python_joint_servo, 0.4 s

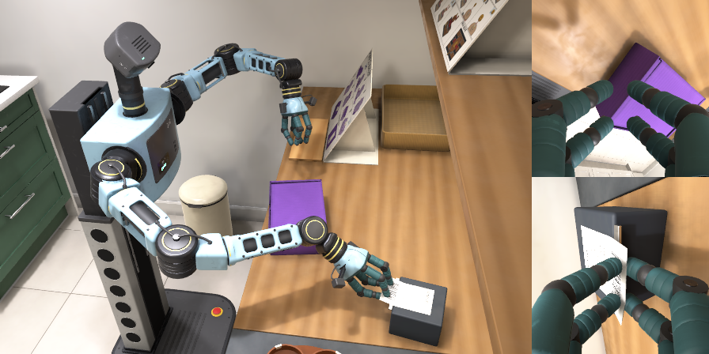R joints 74 40 -79 71 -147 49 59, 747 -301 946, 81 -16 -57, -56 10 -82, 0, tips 18 -5 131, 19 9 131, -19 7 132, -19 -7 131. L joints 106 68 -94 111 -70 73 -2, 476 205 1032, 18 -42 -89, 69 -60 42, 11, tips 18 13 131, 19 -14 131, -19 -14 131, -19 14 131. Torso joints 662. Base. Camera 673 -1121 1838, -19 80 -58, 98 19 -6
right.servo_j([1.298, 0.707, -1.377, 1.243, -2.561, 0.863, 1.028])
right.gripper.move(0.000)
right.move_thumb(0.018, -0.005, 0.131)
right.move_index(0.019, 0.009, 0.131)
right.move_middle(-0.019, 0.007, 0.132)
right.move_ring(-0.019, -0.007, 0.131)
left.servo_j([1.853, 1.191, -1.649, 1.932, -1.218, 1.272, -0.027])
left.gripper.move(0.011)
left.move_thumb(0.018, 0.013, 0.131)
left.move_index(0.019, -0.014, 0.131)
left.move_middle(-0.019, -0.014, 0.131)
left.move_ring(-0.019, 0.014, 0.131)
torso.move(0.662)
base.move(0.000, 0.000, 0.000)

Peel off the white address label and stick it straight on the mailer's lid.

right.servo_j([1.355, 0.695, -1.354, 1.219, -2.494, 0.900, 0.954])
right.move_thumb(0.018, -0.001, 0.129)
right.move_index(0.019, 0.006, 0.129)
right.move_middle(-0.019, 0.000, 0.128)
right.move_ring(-0.019, -0.003, 0.129)
left.servo_j([1.829, 1.148, -1.635, 1.921, -1.212, 1.218, -0.093])
left.move_middle(-0.019, -0.014, 0.132)
